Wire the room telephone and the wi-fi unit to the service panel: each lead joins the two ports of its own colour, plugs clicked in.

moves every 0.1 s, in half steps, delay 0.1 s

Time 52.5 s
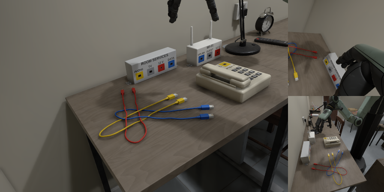C531 R537539433500600500407500537115t519487648i527625649m505626650r484626645e605528366

hold
Rm500498500
Ri497500500m500477498r500488501
Ri495500500m501448482r500451492
Ri493500499m502437455r502431465
Rm502456451r503443438
Rm502482467r504475447
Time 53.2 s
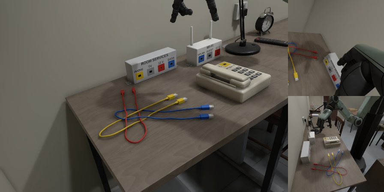C531 R537539433500600500407500537085t519487647i521622649m506561616r484561622e605528366

Rm501496487
Rm500499492r500500492
Rm500500494
B500500503
B500500511
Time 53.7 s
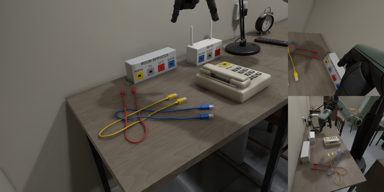C531 R536539433500600500407500537080t520487647i520621650m508553590r487548580e605528366

B500500522
R499500498 B500500533
B500500542
R499500498 B500500550
B500500556
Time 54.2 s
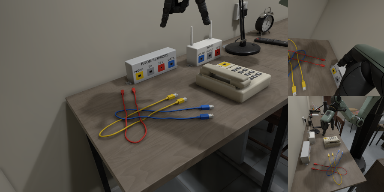C531 R525539420500600500403500526080t520487647i520621650m508553590r487548580e602528362

B500500560
B500500562
B500500562
B500500560
B500500556
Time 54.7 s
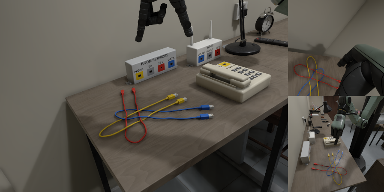C531 R507539391500600500400500503080t520487647i520621650m508553590r487548580e595528352

B500500550
B500500542
B500500533
B500500523
B500500512
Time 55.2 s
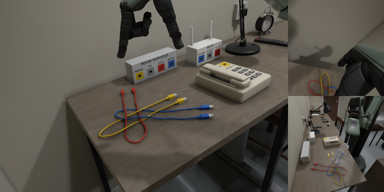C531 R499539368500600500401500486080t520487647i520621650m508553590r487548580e592528343

R501500502 B504500507
B515500515
B529501530
R491504496 B539501541
B542502543
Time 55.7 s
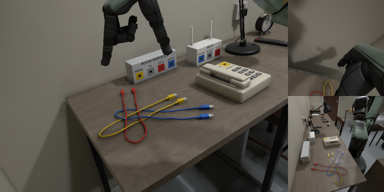C531 R489538356499600500402499479080t520487647i520621650m508553590r487548580e585528339

B537501538
B525501525
B510500510
R509494506
hold
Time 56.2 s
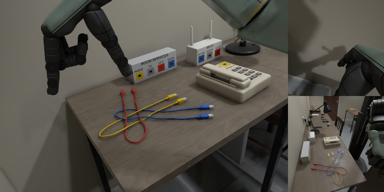C531 R472539337500600500405501469080t520487647i520621650m508553590r487548580e568528329

hold
hold
hold
hold
hold
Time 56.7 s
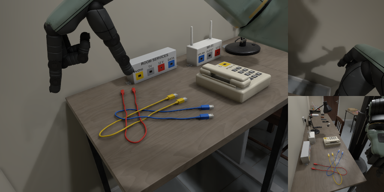C531 R473539338500600500405500470080t520487647i520621650m508553590r487548580e568528329

hold
hold
hold
R500508500e500508500
R502520500e500522500
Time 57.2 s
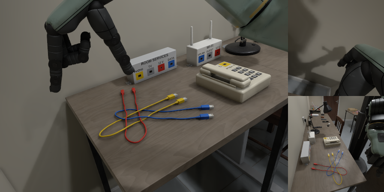C531 R473539338500600500405500470080t520487647i520621650m508553590r487548580e568528329

R500534500e500534500
R500544500e502540499
R500550500e504542499
R500548500e504542499
R500544500e502540499
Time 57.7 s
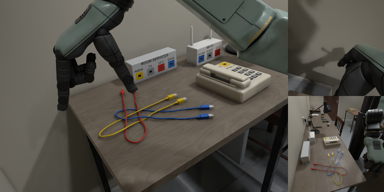C531 R473550338500600500405500470080t520487647i520621650m508553590r487548580e569537329

R500538500e500538500
R500536500e500538500
R500538500e500540500
R500538500e500540500
R500536498e498540500
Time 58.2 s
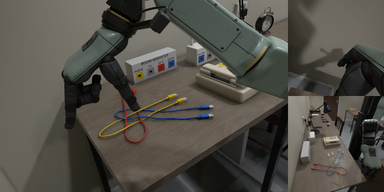C531 R473561338500600500405500470080t520487647i520621650m508553590r487548580e569548329

R500540500e500540500
R500540500e500540500
R500538500e500540500
R500532500e496540501
R500522500e493534502
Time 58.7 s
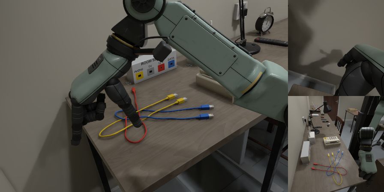C531 R473572338500600500405500470080t520487647i520621650m508553590r487548580e569559329

hold
hold
hold
hold
R500502500
R501502502t500502500i500499500
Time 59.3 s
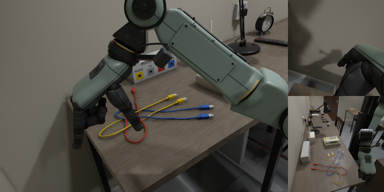C531 R473573338500600500405500470080t520487647i520621650m508553590r487548580e568563329

R507504512500506500500t500505501i500496500
R514508526498514500500t500508501i500494500
R527514550498526500500t500509501i500494499
R541518576498536500500t500510500
R551518593496542499500t500510500
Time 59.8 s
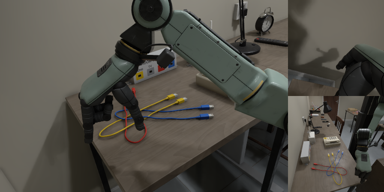C531 R476575344500600499402500480066t520496649i520610652m508553590r487548580e572564330

R559518603498544500500t500510500i500497499
R560520606498544500500t500509499i500494500
R562518606500544500500t500506498i500491495
R562518606500544498500t500503499i500496500
R562518606500544498500t500503496i500497496
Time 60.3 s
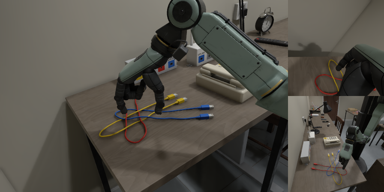C531 R491580372499600496402500521047t520511648i520601649m508553590r487548580e584567331

R562520606500544498500t500505500i500495500m500500499r500500499
R562520606502546499500t500499501i500499498m500499500r499500500
R560522606502548499500t500501500i500499500m500499500r499500500
R557524603502550499500t500507501i500493499m500500498r500500498
R549526593502552499500t500498500i500501498m500501500r501500500
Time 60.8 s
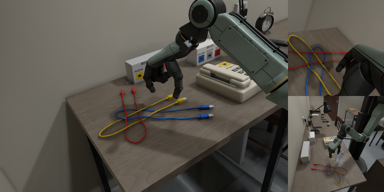C531 R508586400498600495420501560042t520513647i520598647m508552589r486548580e589568333

R539526576504548499500t500499499i500502500
R525520549504536499500t500504500i500497500m500500499r500500499
R510514525502522499500t501513499i501488499m500500496r500500496
R501506511502510499500
Rm500500496r500500496
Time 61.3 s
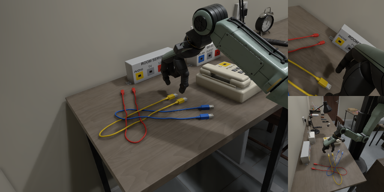C531 R518591418497600497447501585032t520521647i520590646m508553587r487548577e589567334

Rt500501500i500499500m500500496r500500497
Rt499487498i499513500m500500505r500500505
Rt499490502i499508500m500500506r500500505
R500502498500502500500t499489499i499507495r500500505
Rt500499493i501498490m500500502
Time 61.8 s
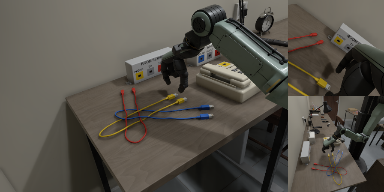C531 R518592418497600498448500586036t520518646i520594645m508552588r487548578e589567334

R498502500500504500500t501505485i502495487
R496504499500504500500t502508484i502492491
R497506497500506500500t502509490i502491496
R499508498500508500500t501509496i501494499
R497510497500512500500t500509499i501495500
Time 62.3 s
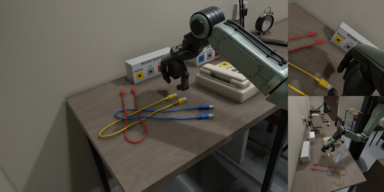C531 R517593418497600498452500588025t522524629i522585631m508552590r487548580e589567333

R493512496500516500500i500495500
R493514494502516500500t500501500i500496500
R493518494502516500500t501500500
R493520494500516500500t500501500
R495520495500516500500i500499500
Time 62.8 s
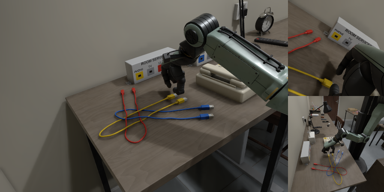C531 R515596417497600499464499593014t522532629i523578630m508552590r487548580e589568332

R497518497500514500500t500506498i501492497m500500497r500501498
R497518497500510500500t500501500i500499500m500500499r500501500
R497516497t500501501i500502501m500500501
R498514500500502500500t500499501r500500501
R499510506m500500501
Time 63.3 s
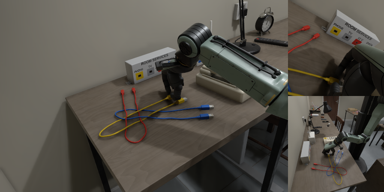C531 R514602416496600499474500597010t522535628i524576630m508552589r487549579e588568331

R497504512
R496504516
R498504516
R500508510t499500500
R501514504
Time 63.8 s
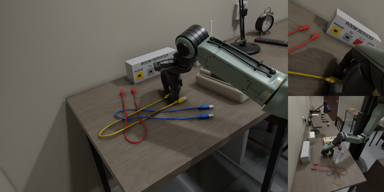C531 R513603419496600499475500597011t523535629i524578631m508552590r487549580e587567333

R502516500
hold
hold
hold
Rt499501501i500498500
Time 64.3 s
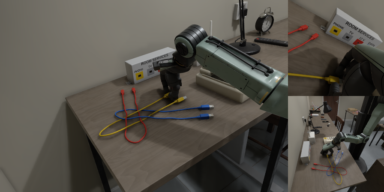C531 R513603420496600498475501597010t523536628i524578631m508552590r487549580e586567334

Rt499504501i500495500
Ri500495500
Rt500503500i500495501
Ri500496501
Rt500499499i500499499m500500499
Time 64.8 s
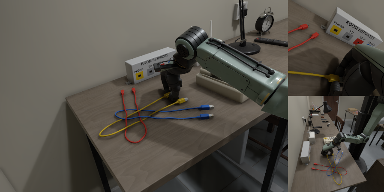C531 R513604420496600499475500597004t522539629i524573630m508552590r487549580e587567333

Rt501503497i501497497m500500497r500500497
Rt501506496i501494496m500500496
Ri501494498m500500496r500500496
Rt500506498i501493498m500500496r500500497
Rm500500496r500500497
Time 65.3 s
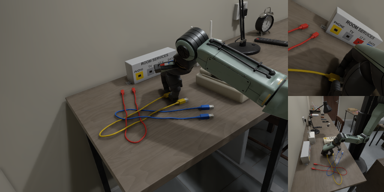C531 R513604419496600500475499597002t523540627i524571629m508552586r487549576e587567333

Rt500507499i501493498m500500496r500500497
Rt500507498m500500496r500500497
R500502498i501492498m500500496r500501497
R500494498i501492497m500500497r500501497
R500484502498494500500t500507497m500501497r500501497
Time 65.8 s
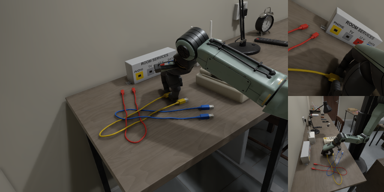C531 R513604419496600500475499597002t523541628i524571630m508553579r487549571e587567333

R494478515498480500500t501508497i502491496
R491478527498466500500r499501498
R487484534498454501500
R484488537500446502500
R486492538500442502500
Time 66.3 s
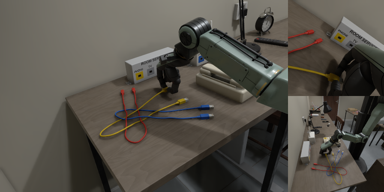C531 R512600424497600497453501588002t523541628i525570631m508554576r486551568e585566338

R486494538500440502500
R486498540500442500500
R488504540500442500500
R488508540501442502500
R490510539501446502500
